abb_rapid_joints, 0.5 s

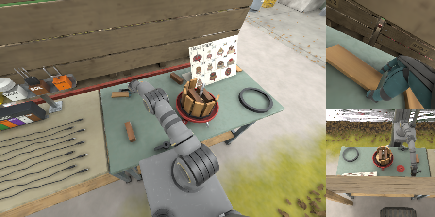R joints -11 75 0 50 -13 15 44, 702 141 12, 7 28 -96, 96 -26 0, 30, tips 13 9 105, 13 67 105, 5 37 62. Torso joints 586. Base. Camera 8 134 748, 54 -20 -82, -34 -94 0
MoveAbsJ [-11.3,75.1,-0.1,50.5,-12.7,14.8,43.6], vmax, fine, tool0;
g_MoveTo 30.5;
Set_thumb [13.0,8.7,104.6];
Set_index [12.7,66.7,105.4];
Set_middle [5.4,36.8,62.1];
Set_torso [586.4];
Set_base [0.0,0.0,0.0];

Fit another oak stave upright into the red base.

MoveAbsJ [-11.7,69.7,0.2,53.2,-12.4,17.6,43.3], vmax, fine, tool0;
g_MoveTo 14.6;
Set_thumb [13.0,17.0,103.6];
Set_index [13.2,58.2,105.0];
Set_middle [5.4,36.9,56.8];
